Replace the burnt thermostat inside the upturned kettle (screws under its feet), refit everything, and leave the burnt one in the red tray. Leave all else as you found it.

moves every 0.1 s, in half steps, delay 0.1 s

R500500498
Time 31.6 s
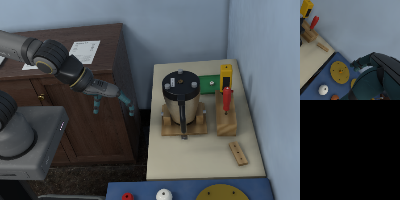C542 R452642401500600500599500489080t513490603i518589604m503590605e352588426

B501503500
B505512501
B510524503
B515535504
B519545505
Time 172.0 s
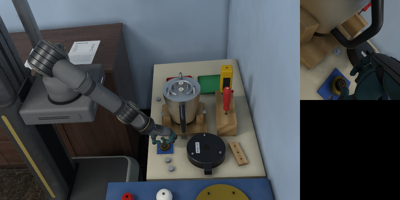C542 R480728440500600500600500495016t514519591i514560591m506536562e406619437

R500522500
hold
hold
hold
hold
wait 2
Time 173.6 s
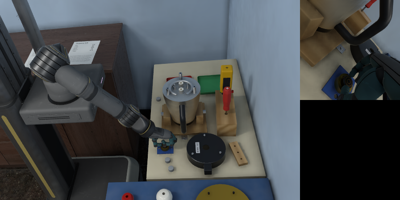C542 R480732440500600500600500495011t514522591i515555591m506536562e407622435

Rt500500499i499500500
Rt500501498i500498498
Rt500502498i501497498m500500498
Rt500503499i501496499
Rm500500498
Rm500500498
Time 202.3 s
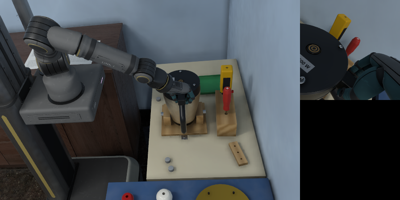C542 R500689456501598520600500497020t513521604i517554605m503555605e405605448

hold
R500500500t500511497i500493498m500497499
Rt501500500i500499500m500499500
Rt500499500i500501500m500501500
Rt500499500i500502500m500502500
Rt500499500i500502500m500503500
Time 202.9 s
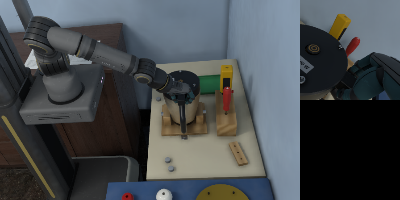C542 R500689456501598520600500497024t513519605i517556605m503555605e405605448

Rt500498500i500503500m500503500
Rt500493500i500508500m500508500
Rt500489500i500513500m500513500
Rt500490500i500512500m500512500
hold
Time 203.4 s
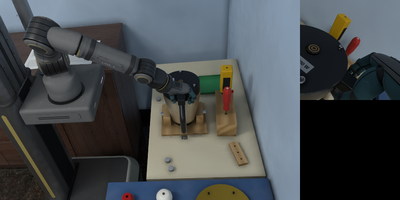C542 R500689456501598520600500497043t513511605i517567606m503567605e405605448

hold
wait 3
R502492500
R502480500
R502460500
R500442500
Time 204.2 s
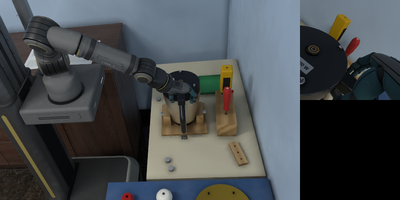C542 R500688456501598520600500497052t513506605i517572605m503572605e404605448

R509434506e487484516
R527436517e505488517
R555444534498500500500e532494526
R578450552496502501500e557496536
R596456566490504500500
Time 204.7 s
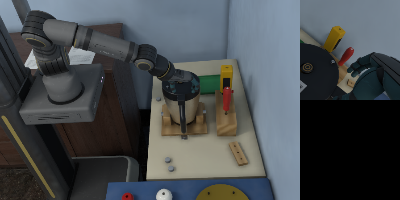C542 R503676458501598520600500497052t513506605i517572605m503572605e404602451

R609462574486506501500
R616474579482508501500
R620484582482510501500
R616492581480510498500
R608496576482508499500i501500500
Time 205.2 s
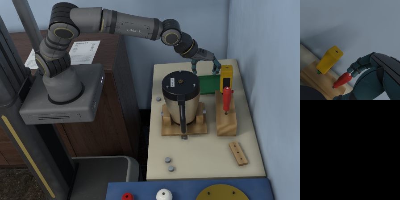C542 R524670471500599512600501493052t513506605i517572605m503572605e422604463

R592502563482508499500
R572508549486506500500
R547510533
R525506517
hold
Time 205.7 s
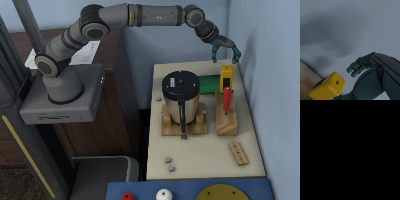C542 R542670483500600501599500488052t513506605i518572606m503572605e439616475

hold
hold
hold
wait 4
R501522494
R501544492
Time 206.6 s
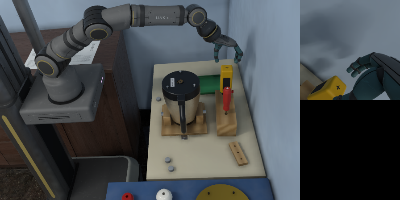C542 R543671484500600500599500488052t513506605i518572606m503572605e439616476

R501568492
R501576494
R500580498
R500576498
R500568500
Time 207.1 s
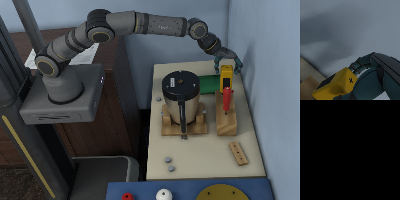C542 R543684483500600500599500488052t513506605i518572606m503572605e441619475

R500554500
R498536500
hold
hold
hold
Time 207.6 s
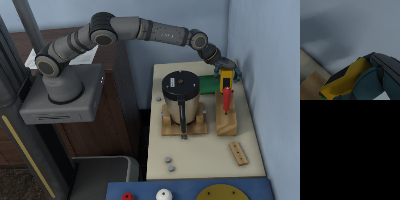C542 R543693483500600500599500488052t513506605i518572606m503572605e442622475

hold
Rt500504500i500496500m500495500
hold
Rt500499500i500495500m500495500
Ri500501500m500495500
Rm500495500
Rm500495500
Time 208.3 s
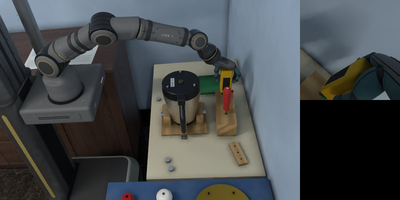C542 R543693483500600500599500488047t513507605i518567606m503566605e442622475

Rt501513499i499490499m500497499
Rt502527496i499481497m500493498
Rt502535491i499477494m501489496
Rt502529492m501487496
Rt502532489i500476493m501483495
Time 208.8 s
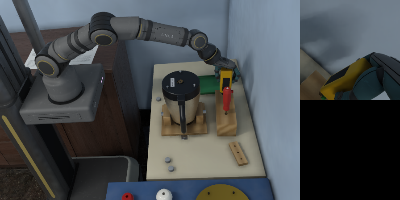C542 R543693483500600500599500488036t513514604i517563605m503563605e442622475

hold
Rm500484495
R500496500
R500490500
R500480500e497498493
R500468500
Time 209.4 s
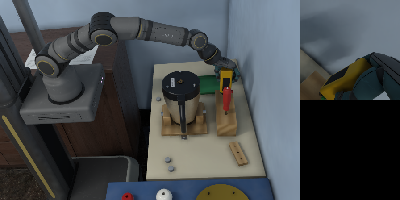C542 R543693483500600500599500488036t513514604i519562605m503562605e442622475

R498458498
R498448498
R498440500
R498436500500500502500
R498436500
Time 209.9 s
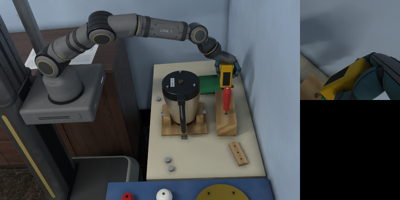C542 R543685483500600500599500488036t513514604i519562605m503562605e441620474

R498442498
R498450498
R498460498
R500474500
hold
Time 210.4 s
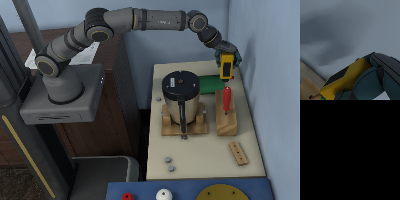C542 R543675483500600500599500488036t513513604i519562605m503562605e440617475

hold
Rt503534489i498478493
hold
R496494497
R487474494
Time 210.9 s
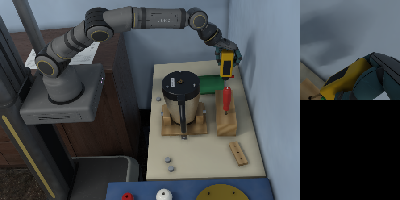C542 R543673483499600500599501488036t513513604i518562605m503562605e440617475

R472448487
R455418478500502498500
R442398471500504498500
R431386467500510498500
R425382464498516498500
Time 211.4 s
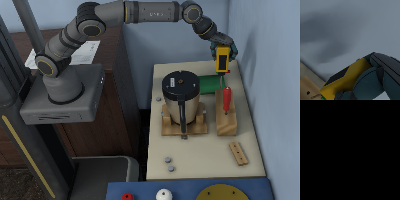C542 R538663480500600500599500488036t513513604i518562605m503562605e433610474

R420384461498520498500
R416390461498520498500
R414412460500520500500
R416438461500518500500
R429474467
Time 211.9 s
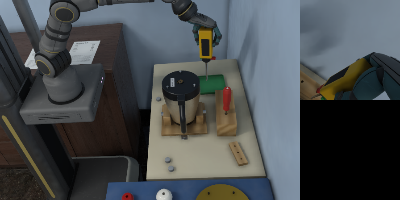C542 R522642473502600499597498476036t513513604i518562605m503562605e417597476

R448500474
R470510485
R487508492
hold
hold
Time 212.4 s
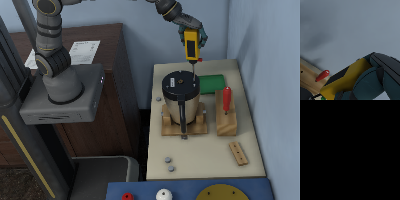C542 R512640469502600499596498471036t513513604i518562605m503562605e407592479

hold
R500500498
R500502498
R500506498
R500508498
R500508500
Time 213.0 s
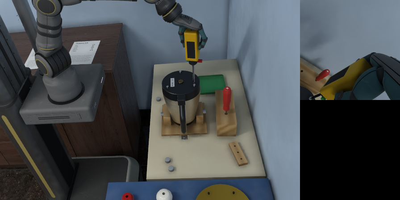C542 R512641468502600499596498471036t513513604i518562605m503562605e407592478

R500506500
R500504500
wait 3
R500504498
R500508498
R500510498
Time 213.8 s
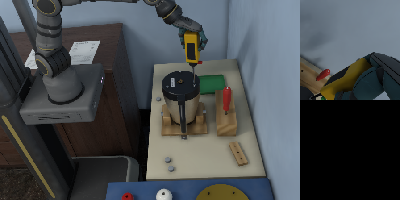C542 R512642468502600499596498471036t513513604i518562605m503562605e407592478

R500512498500500500500
R500514500
hold
R500514498
Rt502534489
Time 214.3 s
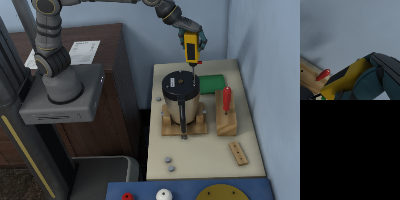C542 R512643468503600499596497471036t513513604i517562605m503562605e407592479

hold
R502514498
hold
R502516498
hold
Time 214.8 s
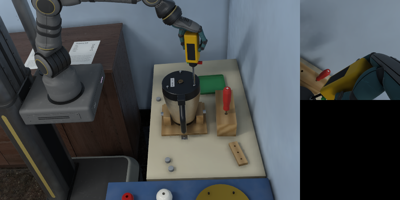C542 R512643468503600499596497471036t513513604i518562605m503562605e407592478

hold
hold
hold
hold
hold
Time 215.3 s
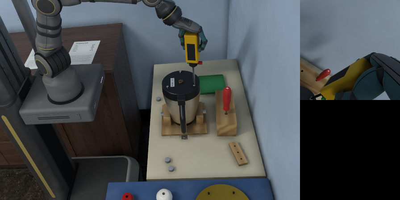C542 R512643468503600499596497471036t513513604i517562605m503562605e407592478

hold
hold
hold
hold
hold
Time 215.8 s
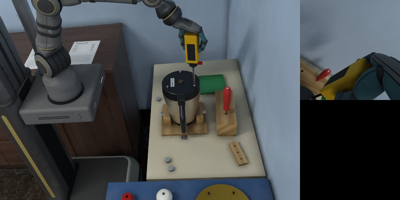C542 R512643468503600499596497471036t513513604i518562605m503562605e407592478

hold
hold
hold
hold
hold
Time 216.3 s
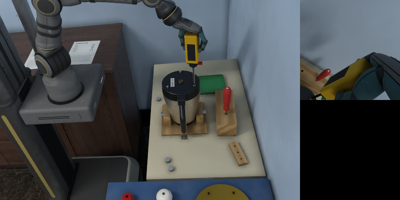C542 R512643468503600499596497471036t512514604i518562605m503562605e407592478

hold
hold
hold
hold
hold
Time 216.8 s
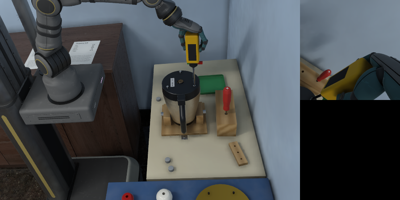C542 R512643469503600500596497472036t509514604i518561605m504563605e407592478

Rt508533490m500482494
hold
Rt512532490
hold
hold
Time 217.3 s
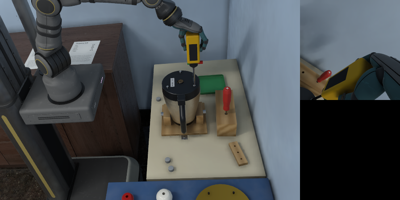C542 R513643469504600500596496473035t507515604i519561605m505564606e407592478

R499506496497498504500t513533490m499481493
R499502496497492504500
R499500496498482502500e499502486
R499500496498474502500
R499500496500468502500t512533489
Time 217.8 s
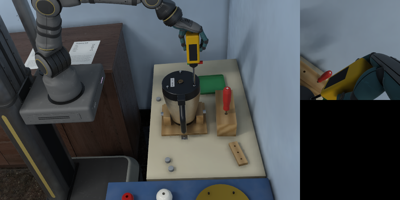C542 R512643469503600499598497480036t510514604i519561605m504563605e407592478

R498498498500466502500
R500496498500466500500
R500494500500468500500m501484494
R500490500500476500500
R500488500502482500500t503534489m501486495
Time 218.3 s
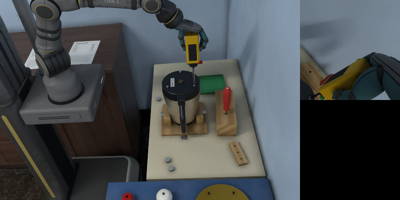C542 R512643468503600499600497503035t518513604i517561605m503561605e407593473

hold
R500490500t500534489
hold
hold
Rt499534489
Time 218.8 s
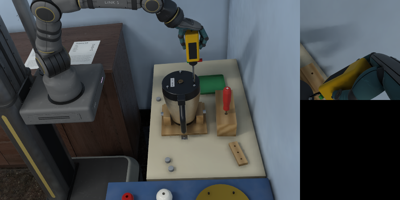C542 R512642468503600500600497509035t518513604i517561605m503560605e407594471

hold
R498494500
R498486500t498534489
R494476499500504500500
R486468500500508500500
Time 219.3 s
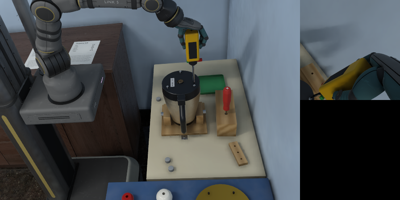C542 R512641468503600500600497509035t516513604i517561605m503561605e407594471

R465466502500518500500
R438470503500528500500
R412482505500536500500
R391492505500542502500
R394500504500542502500t499534489
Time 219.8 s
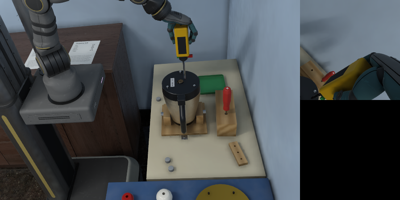C542 R502636469503600500600497493035t515513604i517561605m503561605e399590480

R414504503500538502500
R443512500500530500500
R470522499
R486526498
R496518499500504502500
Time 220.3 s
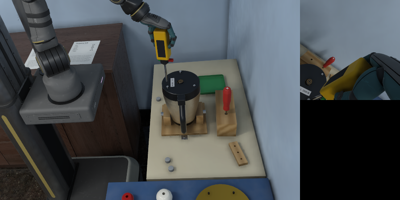C542 R488638470503600499596497472035t514513604i517561605m503561605e387589500

hold
hold
hold
hold
R504500503
R507502505
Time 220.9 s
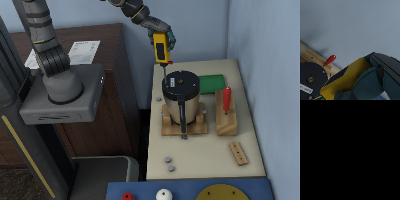C542 R488640470502600499596498470035t513513604i518561605m503561605e387589500

R507502505
R506502503
R502504500
R500506500
R500508500
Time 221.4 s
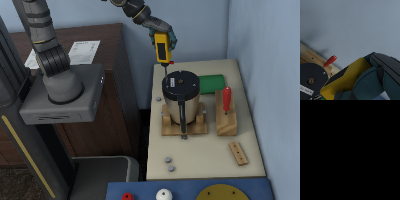C542 R489641471502600498596498470035t513513604i518561605m503561605e387589500

R500508500t500534489m500485494
hold
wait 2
R500506498
R500510498
R500512498
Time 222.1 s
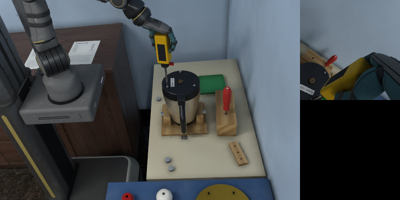C542 R489642471502600499596498470035t513513604i517561605m503561605e387589500

R500514498
R502516498
hold
hold
R501516496
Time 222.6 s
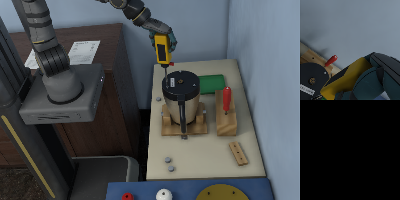C542 R489643471502600499596497470035t513513604i517561605m503561605e388589500

hold
R501516496
R500518498
hold
hold
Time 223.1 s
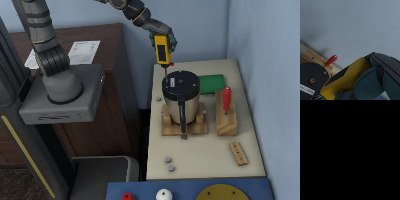C542 R489643471502600499596497470035t513513604i517561605m503561605e388589499

Rt503534489m501487496
hold
hold
hold
hold
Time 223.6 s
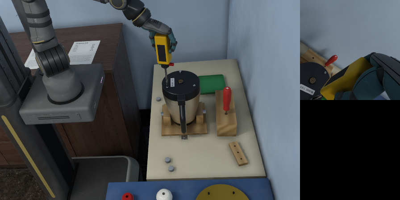C542 R489643471502600499596497470035t513513604i517561605m503562605e388589499

hold
hold
hold
hold
hold
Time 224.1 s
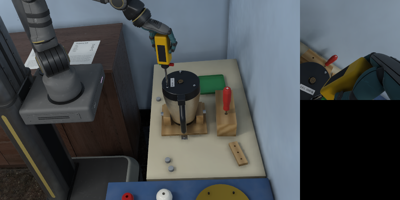C542 R489643471502600499596497470035t513513604i517562605m503562605e388589500

hold
hold
hold
hold
Rt509533490m500483495
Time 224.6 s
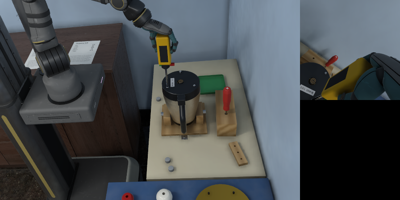C542 R489643471503600499596497471035t506515604i519561605m504565606e388589499

R498512498500502502500t513532490m499481494
hold
Rt515532490i498478493
hold
Rt516533490
hold
R496508497500500502500t517533489
R496504497500494502500
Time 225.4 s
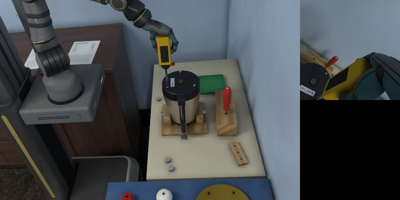C542 R489643471503600499596497473035t506515603i519561605m504565606e388589499

R496502497500484502500t518533489
R496500497500476502500
R496500499500468502500
R498500500500464500500
R498498500500464500500
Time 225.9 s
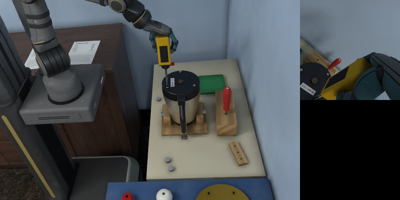C542 R489643471502600499599498485036t511514604i518562605m503563606e388588497

R498496500500464500500m500485495
R500494500500470500500
R500490500502478500500
R500488500502486500500
Rt503534489m501488496
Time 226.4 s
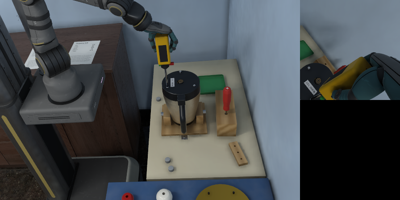C542 R488643471502600499600498509035t520513604i517562605m502560605e389588493

hold
Rt500534489
hold
R500496500500500500500t498534489
hold
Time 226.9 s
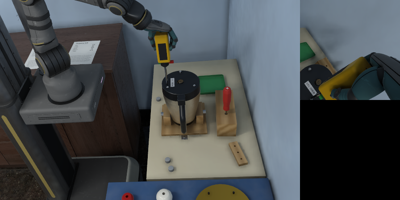C542 R488642471502600500599498512034t521514604i517562605m502560605e389588493

R500490500t497534489
R500482500500502500500
R505474507502508500500t496534489
R511470516502514500500
R526470535502526500500
